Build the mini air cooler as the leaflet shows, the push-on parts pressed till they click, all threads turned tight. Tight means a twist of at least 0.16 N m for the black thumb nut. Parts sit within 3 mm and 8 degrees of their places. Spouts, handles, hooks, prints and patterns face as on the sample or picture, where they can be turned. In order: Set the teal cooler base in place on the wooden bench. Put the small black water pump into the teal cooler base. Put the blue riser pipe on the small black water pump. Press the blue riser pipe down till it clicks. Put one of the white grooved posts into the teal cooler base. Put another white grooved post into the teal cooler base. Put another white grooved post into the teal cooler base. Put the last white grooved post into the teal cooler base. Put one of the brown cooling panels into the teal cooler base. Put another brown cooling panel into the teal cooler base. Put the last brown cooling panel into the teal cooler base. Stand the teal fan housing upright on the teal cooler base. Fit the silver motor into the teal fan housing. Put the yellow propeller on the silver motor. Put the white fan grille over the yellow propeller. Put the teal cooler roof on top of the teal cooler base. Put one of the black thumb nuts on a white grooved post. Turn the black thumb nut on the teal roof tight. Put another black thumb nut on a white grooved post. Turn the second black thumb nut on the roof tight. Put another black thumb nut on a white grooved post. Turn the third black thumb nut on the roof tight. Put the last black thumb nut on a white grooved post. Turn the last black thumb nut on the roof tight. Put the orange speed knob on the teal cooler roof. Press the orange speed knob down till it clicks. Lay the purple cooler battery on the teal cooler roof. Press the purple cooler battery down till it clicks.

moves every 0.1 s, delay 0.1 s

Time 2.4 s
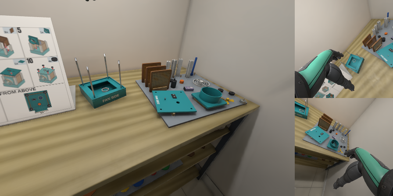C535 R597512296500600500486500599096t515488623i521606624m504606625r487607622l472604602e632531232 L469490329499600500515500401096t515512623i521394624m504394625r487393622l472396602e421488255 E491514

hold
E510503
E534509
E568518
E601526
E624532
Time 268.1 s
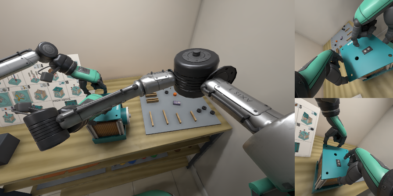C545 R457589320494595532531472591044t510506624i515586625m506544574r490540566l478540559e531538312 L445591348498600504403499477034t508486624i513418625m506457573r490460564l479461559e394542266 E486541

R501503508501503500500e497493499 L504506496498502499500
R501503509t511526498 L504506497498502499500
R500503508 L504508497
R501502508501502500500 L503506496498501499500
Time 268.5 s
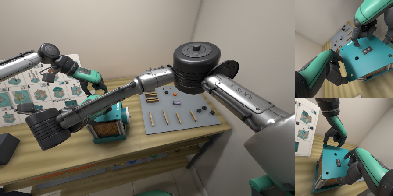C545 R458590321495595531531472591044t510506624i515586625m506544574r490540566l478540559e530535312 L446593349499600503403500478034t508486624i513418625m506457573r490460564l479461559e395543267 E486541

R501501508 L503504496
hold
hold
hold
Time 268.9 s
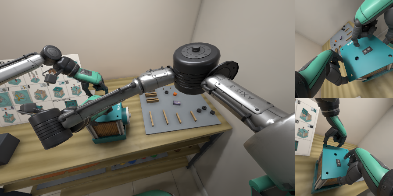C545 R458592321495595531531472591044t510506624i515586625m506544574r490540566l478540559e530536312 L446594349500600502403500478034t508486624i513418625m506457573r490460564l479461559e396544267 E486541

L503501494
R500498506501502501500
R500499506t511527498 L502502494
R500500506 L502503494498501500500
R500501506 L502504494
R500502507 L503505494
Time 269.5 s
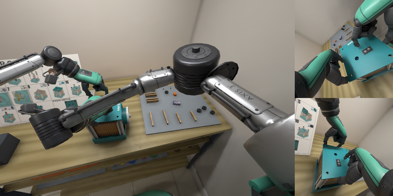C545 R458592321495595530531473591044t510506624i515586625m506544574r490540566l478540559e530536312 L446595349499600502403500478034t508486624i513418625m506457573r490460564l479461559e396544267 E486541

R500502507 L503505495
R501501507 L503505495
R501500506 L503504494
R500500506 L502503494
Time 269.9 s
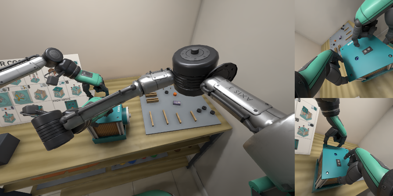C545 R458594321495595530531473591044t510506624i515586625m506544574r490540566l478540559e530537312 L446597349499600502403500478034t508486624i513418625m506457573r490460564l479461559e397544267 E486541

hold
hold
hold
R501499507 L503502495
R501501507 L503504495
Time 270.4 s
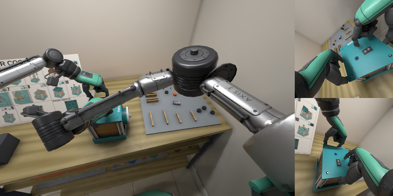C545 R458594321495595530531473591043t510507624i515586625m506544574r490540566l478540559e530537311 L446597349499600502403500478034t508486624i513418625m506457573r490460564l479461559e397545267 E486541

R500503507 L503506495
R500504507 L503508494
R500504506 L503507494
R500503506 L503505494
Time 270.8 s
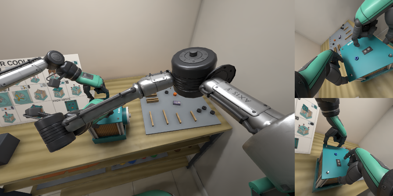C545 R458596321495595530531473591044t510506624i515586625m506544574r490540566l478540559e530538311 L446599349499600502403500478034t508486624i513418625m506457573r490460564l479461559e397546268 E486541

L503503495
R500499507501502501500t511526497 L502502495499501500500
R501498507
hold
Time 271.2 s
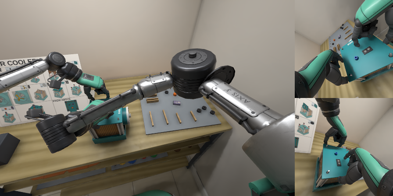C545 R458597321495595530531473591043t510507624i515586625m506544574r490540566l478540559e530539311 L446600349499600502402500478034t508486624i513418625m506457573r490460564l479461559e397546268 E486541

hold
R500498506 L502501495
R500498504 L502501497
R501497501e501505500 L502501500
R502497499 L501501502
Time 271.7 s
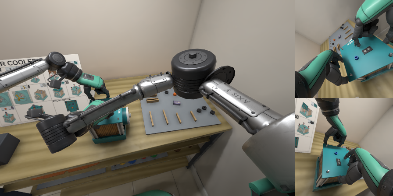C545 R458597321495595530532474591040t511510624i515586625m506544574r490540566l478540559e530539311 L446600350499600502402500478034t508486624i513418625m506457573r490460564l479461559e397546268 E486541

R502498497t510521498 L500501505499501500500
R501499497t508518498e499507499 L500500506
R501499498t506514498 L499500506e504496504
R501499500t504509499 L499500505
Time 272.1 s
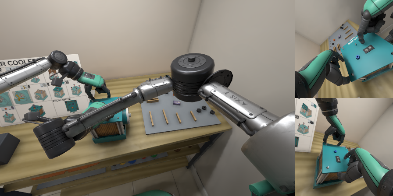C545 R458597318494595530532473591030t517520624i515586625m506544574r490540566l478540559e530542311 L446600352499600501402499479038t513489625i515415625m506457573r490460564l479461559e399546270 E486541

Rt503505499 Lt501504500i500499500m500500501r500500502l500500501
Rt502502500 Lt500502500
Rt502500500
Rt501498500
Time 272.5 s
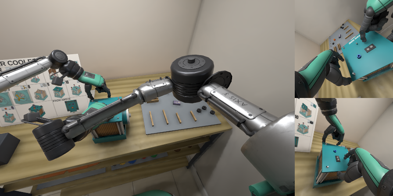C545 R458597318495595531533473590031t518519624i515586625m506544574r490540566l478540559e530543311 L446600353499600501402499479042t515493625i515414625m506457574r490460566l479461560e400545271 E486541

Rt501496500
Rt500495500
Rt500495501
Rt498494500
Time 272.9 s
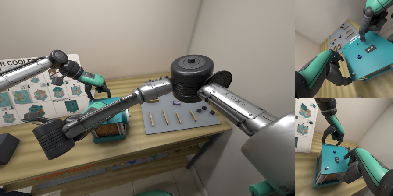C545 R458597318495595531533473590036t518514624i515586625m506544574r490540566l478540559e530542311 L446600353499600501402499479042t515493625i515414625m506457574r490460566l479461560e400545271 E486541

Rt497495500
R500499499t497496500
R500497498 L501499501
R500491498 L501494502
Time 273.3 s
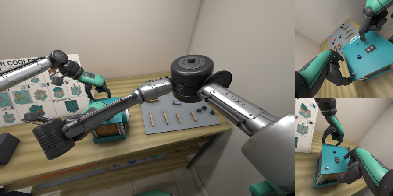C545 R458597318495595531533472590042t515508625i515586625m506544574r490540566l478540559e530542311 L446600353499600501402499479042t515493625i515414625m506457574r490460566l479461560e400545271 E486541

R500484499 L502487503499501500500
R501482499e500488501 L501483502
R501485499e500487501 L501484501
R500491500 L501489500
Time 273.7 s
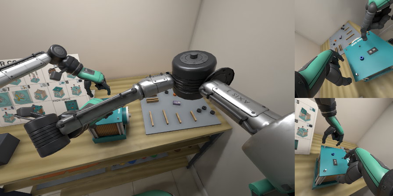C545 R458592318495595531533473590043t515507625i515586625m506544574r490540566l478540559e530540311 L446596354499600500402499480042t515493625i515414625m506457574r490460566l479461560e401544272 E486541

hold
hold
hold
R500499500 L500498500
R500493499e501493499 L500492500e504509499
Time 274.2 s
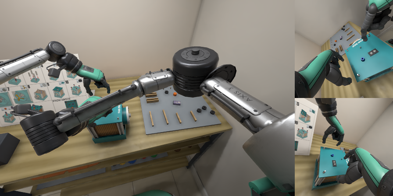C545 R458589318495595531533472590043t515507625i515586625m506544574r490540566l478540559e530538311 L447594354499600500402499480042t515493625i515414625m506457574r490460566l479461560e401543272 E486541

R500484499e502486497 L500483500e509513498
R500475499e503480496 L500476499e514511498
R501473500e504480496 L500473499e515504499
R501475500e503483497 L501477499e515500500
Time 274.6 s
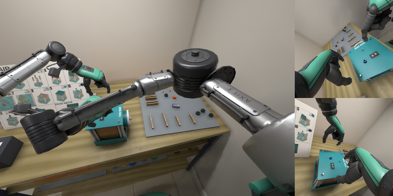C544 R458588319494595531533472590043t515507625i515586625m506544574r490540566l478540559e530539312 L446592355499600500402499480042t515493625i515414625m506457574r490460566l479461560e404552273 E486541

R501480500e503485497 L501481500e515497500
R500486500e502486496 L500486500e516496500
R500493501e501489497 Le515500500
hold
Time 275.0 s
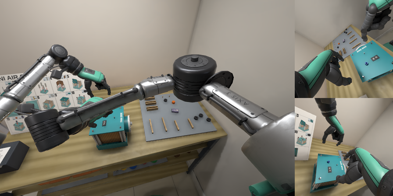C543 R458590321495595531533473590043t515507625i515586625m506544574r490540566l478540559e531542313 L445594357499600500402499479042t515493625i515414625m506457574r490460566l479461560e409561275 E486541

hold
hold
hold
hold
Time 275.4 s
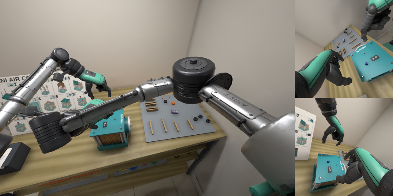C543 R458591322495595531533473590043t515507625i515586625m506544574r490540566l478540559e531542313 L445595357499600499402499479042t515493625i515414625m506457574r490460566l479461560e411562276 E486541

Ri500501500
Rt500496501i502505501m499500510
Rt500489501i505512501m499508530
Rt500484499i506515500m499536546
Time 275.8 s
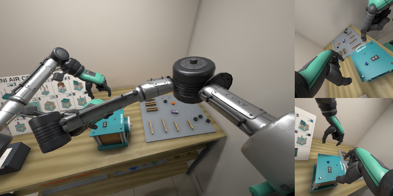C543 R458591322495595531533472590047t515504625i516590626m506543581r490540566l478540559e531542313 L445595357499600500402499480042t515493625i515414625m506457574r490460566l479461560e411562276 E486541

Rt501486497i507512498m501558537
Ri503506498m501551517
Ri502503499m501529502
hold
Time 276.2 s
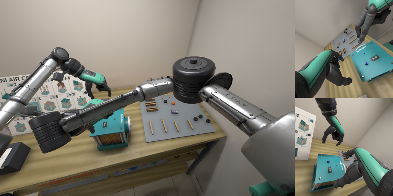C543 R458591322495595531533472590096t515489623i523602625m506601626r490540566l478540559e531541313 L445595357499600500402499480042t515493625i515414625m506457574r490460566l479461560e411562276 E486541

Ri501504499
hold
hold
hold
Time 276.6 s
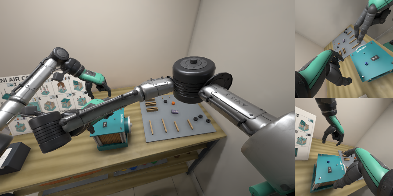C543 R458591322495595531533472590096t515488623i524606624m506606625r490540566l478540559e531541313 L445595357499600500402499480042t515493625i515414625m506457574r490460566l479461560e411562276 E486541

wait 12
R503501503t500511501i500492501m500494500
R508504508499499500500t500517501i500486501m500488500e510493504 L500500500
R516509517498498500500t499516501i500486500m500487500e519488507
R524513525497498499500t499514500i500489500m500487500e529490509
R531518533497497499500t500513500i500488500m500488500e538497509
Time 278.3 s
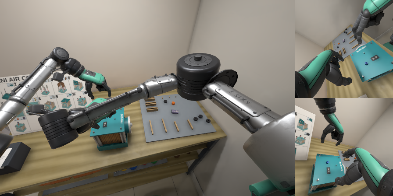C543 R461593325494595530532473591075t515503624i524592625m506595625r490540566l478540559e535539315 L445595358499600500402499479042t515493625i515414625m506457574r490460566l479461560e412562276 E486541

R536520537496497499500t500512500i500487500m500488500e545499508
R538521539496497499500t500510500i500488500m500488500
R538521539496497498500t500502500i500495500m500490500
R537521539496496498500t500502500i500496500m500495500
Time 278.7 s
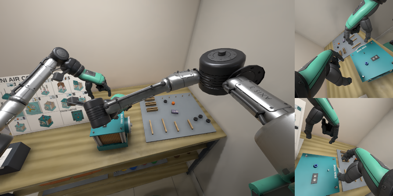C543 R474600339495597524528478593045t515518624i524577625m506579625r490540566l478540559e551538317 L445595357499600500402499480042t515493625i515414625m506457574r490460566l479461560e411562276 E486541

R537521539496496499500t500498500i500499500m500501500
R537522539496496499500t501507499i500495499m500498499r500500499l501500499
R538521539496497499500t500501500i500499500m500498500r499500500l501500500
R537521540496497499500t500506500i500497500m500497500
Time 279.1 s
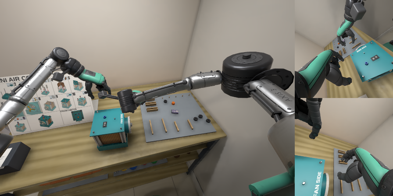C543 R489610354496598518522483596039t515520624i524573625m506575625r490540566l478540559e567540317 L445595357499600500402499479042t515493625i515414625m506457574r490460566l479461560e411562276 E486541

R537521539496497499500t501515497i499493499m500492498r500500498l500500498
R537522539496496499500t500499500i500501500m500500501r501500500l500500501e520502494
R537521539497496499500m500502501r500500501e516500495
R537520540497497499500t499491502
